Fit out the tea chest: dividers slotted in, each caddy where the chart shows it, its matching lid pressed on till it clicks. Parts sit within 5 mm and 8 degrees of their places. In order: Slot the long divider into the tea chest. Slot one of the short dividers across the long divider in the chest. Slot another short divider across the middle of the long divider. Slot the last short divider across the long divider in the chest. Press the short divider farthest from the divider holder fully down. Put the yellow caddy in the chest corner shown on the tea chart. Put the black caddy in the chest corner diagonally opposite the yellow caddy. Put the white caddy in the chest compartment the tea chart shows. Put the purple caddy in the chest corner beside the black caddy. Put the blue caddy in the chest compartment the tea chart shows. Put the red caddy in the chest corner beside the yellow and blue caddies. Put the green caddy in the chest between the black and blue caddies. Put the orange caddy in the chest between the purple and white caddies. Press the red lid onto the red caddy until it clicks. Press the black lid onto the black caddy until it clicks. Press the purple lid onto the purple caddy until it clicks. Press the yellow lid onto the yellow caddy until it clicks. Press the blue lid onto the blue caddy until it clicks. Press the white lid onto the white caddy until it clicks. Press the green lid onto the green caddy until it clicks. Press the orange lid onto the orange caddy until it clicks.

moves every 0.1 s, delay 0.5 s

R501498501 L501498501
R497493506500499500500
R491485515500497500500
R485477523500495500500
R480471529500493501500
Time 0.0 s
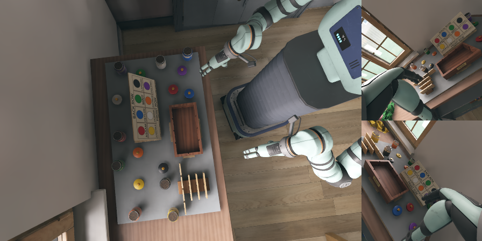C582 R531712331500600500406500466081t513490603i518589604m503590605e583714389 L568700252500600500594500533080t513510603i518411604m503410605e639703231

R479468532500490501500
R479467533500488500500
R479467532500489500500
R479467532500489500500
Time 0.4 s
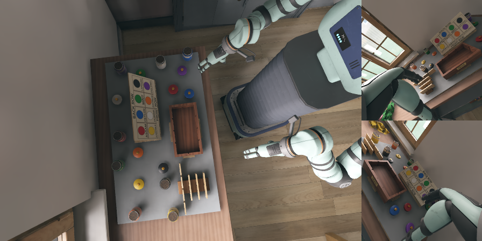C582 R528708335500600500407500463081t513490603i518589604m503590605e582713390 L568700252500600500594500533080t513510603i518411604m503410605e639702231

R479468531500490500500
R480470530500492500500e480470529
R483474526500495500500e484473526
R488479520500497501500
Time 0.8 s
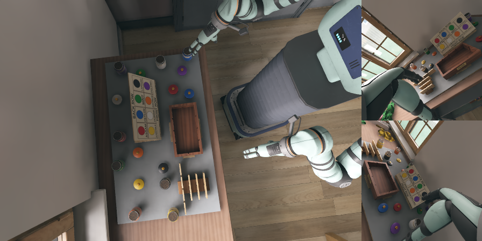C582 R518695349500600500414500449081t513490603i518589604m503590605e573706395 L568700252500600500594500533080t513510603i518411604m503410605e639702231

R493486512
hold
hold
hold
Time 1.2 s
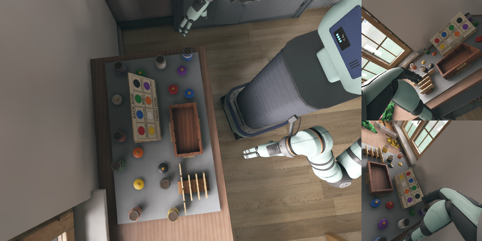C582 R508681363500600500422500438081t513490603i518589604m503590605e563694406 L568700252500600500594500533080t513510603i518411604m503410605e639702231

L501499500
hold
hold
R502497500
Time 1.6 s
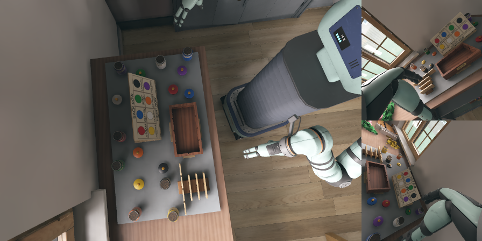C582 R505677367500600500423500436081t513490603i518589604m503590605e560689410 L568700253500600500594500533080t513510603i518411604m503410605e639702230

hold
R502498500
hold
hold
hold
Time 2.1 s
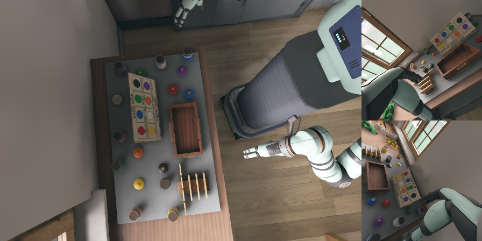C582 R505677367500600500423500436081t513490603i518589604m503590605e560689410 L568700252500600500594500533080t513510603i518411604m503410605e639703231

L499497504500502500500
L493493510499507500500e490488492
L486489518498513499500e483474483
L482485523498517498500e477462478
L482483524497519497500e474451475
L483482520497519496500e476440474
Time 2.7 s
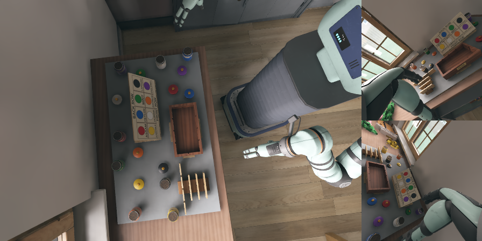C582 R506677367500600500423500436081t513490603i518589604m503590605e560689410 L568700253500600500594500533080t513510603i518411604m503410605e639703231

L484479511497516496500e481431476
L485475499498512496500e489425479
L487471488500506497500e500425482
L488466479503501500500e509430487
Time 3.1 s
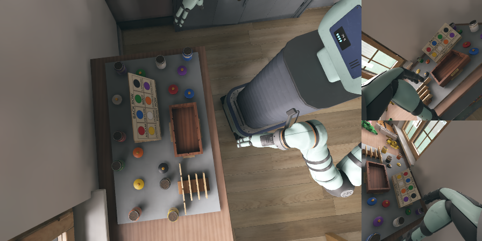C582 R506677367499600500423500436081t513490603i518589604m503590605e560689410 L561695261502600496599498513080t513510603i518411604m503410605e632692224

L488462474505497502500e515438491
L490462473505495504500e517449496
L492465476505495506500e517462498
L495473482504496505500e514475499
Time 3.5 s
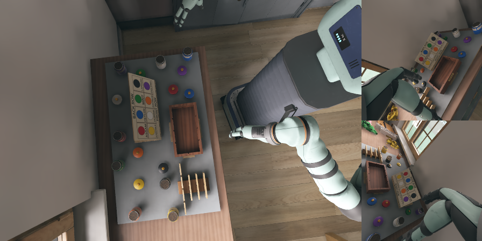C582 R505677367500600500423500436081t513490603i518589604m503590605e560689410 L553686263508599490599491492080t513510603i518411604m503410605e623662214

L498483489502497503500e508485500
L500492496501499502500
hold
hold
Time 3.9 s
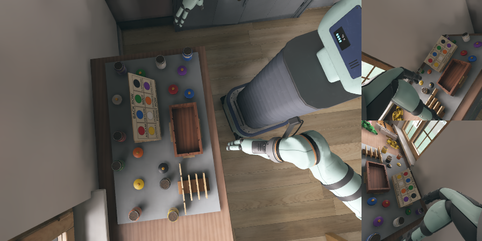C582 R506677367500600500423500436081t513490603i518589604m503590605e560689410 L548671252504600497600496496080t513510603i518411604m503410605e629634210

hold
hold
L502499501
L503498501
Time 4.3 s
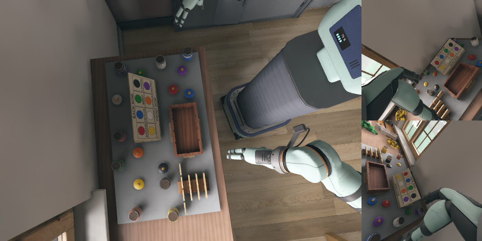C582 R506677367499600500423500436081t513490603i518589604m503590605e560689410 L547665248500600500600500499080t513510603i518411604m503410605e634627209

L503497501
hold
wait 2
B507503498
B519510495
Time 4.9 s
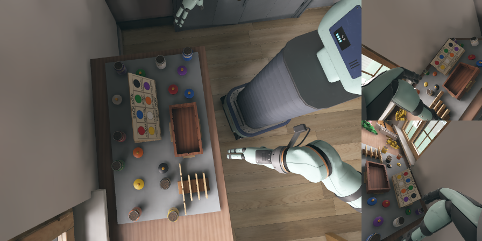C582 R506677367500600500423500436081t513490603i518589604m503590605e560689410 L547665249500600500600500499080t513510603i518411604m503410605e634627209

B532517492
B542522489
B548524488
B548524488
B543522489
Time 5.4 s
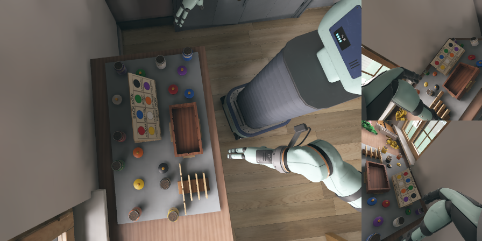C582 R506677367499600500423499437081t513490603i518589604m503590605e559689409 L547664249499600500600501499080t513510603i518411604m503410605e633627209

B533517491
B520510494
hold
hold
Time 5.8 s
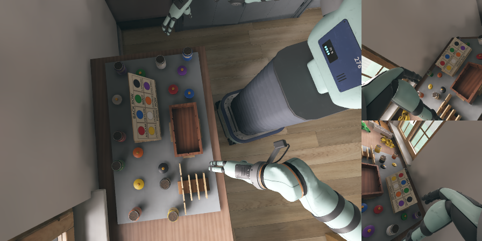C582 R493677356499600500421499439081t513490603i518589604m503590605e548689397 L530665237500600500600500496080t513510603i518411604m503410605e615627195

hold
hold
hold
hold
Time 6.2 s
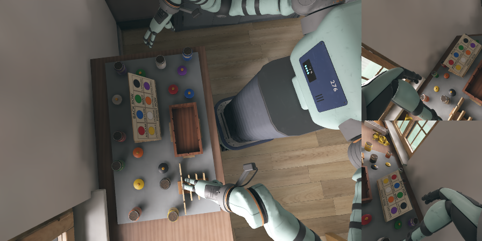C582 R480677347500600500419500441081t513490603i518589604m503590605e539689390 L514666227500600501600500493080t513510603i518411604m503410605e600626184

hold
hold
hold
hold
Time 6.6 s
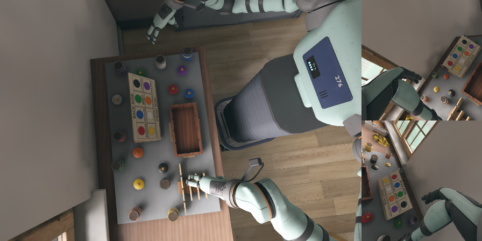C582 R483676350499600500419499441081t513490603i518589604m503590605e539689389 L517664229499600500600501493080t513510603i518411604m503410605e600627184

L501499501
R499503499e500497510 L499503499e497506500
R499508499e501496523 L499508499e497512499
R500512500e501499527 L500513500e497517499
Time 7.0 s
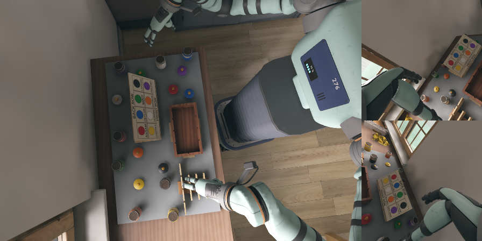C582 R481677348500600500419500441081t513490603i518589604m503590605e538689389 L515665228500600500600500493080t513510603i518411604m503410605e600627184

R502516501e500502525 L502516501e497521499
R502520501e500506522 L502520501500500500500e497524498
R501523501e501508520 L501524500e496526498
R501523500e501509517 L501524499e496526498
